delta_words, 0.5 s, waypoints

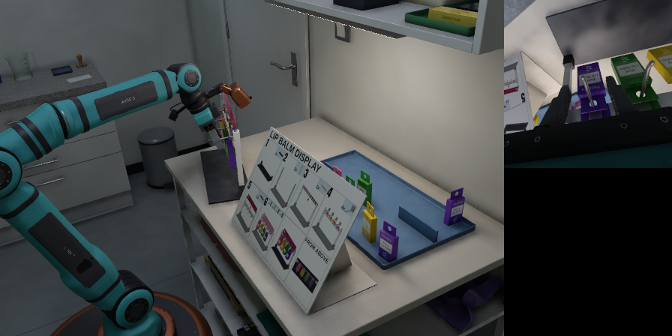R -153 626 1301, 34 94 6, -17 0 99, 53. Base. Camera 809, -4 49 87, 100 8 0

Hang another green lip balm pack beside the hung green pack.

R right 26 up 107 near 29 ccw 5
